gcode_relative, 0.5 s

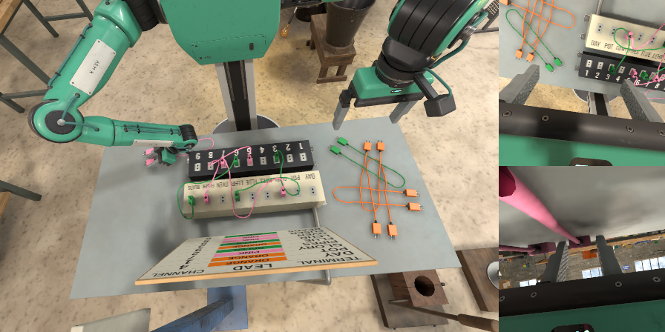R 349 -377 16, 13 -86 -50, 99 14 1, 38. L 544 278 416, 0 0 -100, 0 -100 0, 110. Camera 818 36 818, -44 -2 -90, 9 99 -7

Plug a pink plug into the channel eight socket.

T1 G91 G1 X0.6 Y0.2 Z-1.1 A0.0 B0.0 C0.0 S0.0
